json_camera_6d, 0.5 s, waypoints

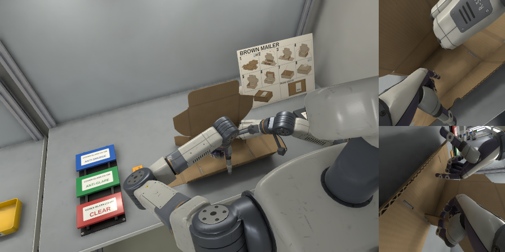R 236 35 1061, -6 6 100, -98 17 -7, 0, tips 17 35 106, 20 49 107, 7 45 62, -10 43 56, -22 42 51. L 145 151 968, 14 91 38, 16 36 -92, 72, tips 15 12 123, 15 -106 123, 6 -43 75, -10 -40 66, -21 -38 60. Base. Camera 868, -5 -68 -74
{"right": {"position": [0.236, 0.035, 1.061], "rotation": [0.173, 0.984, -0.047, -0.983, 0.169, -0.069], "gripper": 0.000, "thumb": [0.017, 0.035, 0.106], "index": [0.020, 0.049, 0.107], "middle": [0.007, 0.045, 0.062], "ring": [-0.010, 0.043, 0.056], "little": [-0.022, 0.042, 0.051]}, "left": {"position": [0.145, 0.151, 0.968], "rotation": [0.978, -0.186, 0.096, 0.159, 0.359, -0.920], "gripper": 0.072, "thumb": [0.015, 0.012, 0.123], "index": [0.015, -0.106, 0.123], "middle": [0.006, -0.043, 0.075], "ring": [-0.010, -0.040, 0.066], "little": [-0.021, -0.038, 0.060]}, "base": [0.000, 0.000, 0.000]}

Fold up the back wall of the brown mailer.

{"right": {"position": [0.237, 0.036, 1.064], "rotation": [0.172, 0.984, -0.050, -0.984, 0.169, -0.063], "gripper": 0.000, "thumb": [0.020, 0.057, 0.093], "index": [0.026, 0.027, 0.085], "middle": [0.007, 0.045, 0.062], "ring": [-0.010, 0.043, 0.055], "little": [-0.021, 0.041, 0.051]}, "left": {"position": [0.145, 0.155, 0.972], "rotation": [0.979, -0.184, 0.093, 0.155, 0.361, -0.920], "gripper": 0.071, "thumb": [0.015, 0.012, 0.123], "index": [0.015, -0.106, 0.123], "middle": [0.006, -0.043, 0.075], "ring": [-0.010, -0.040, 0.066], "little": [-0.021, -0.039, 0.060]}, "base": [0.000, 0.001, 0.000]}
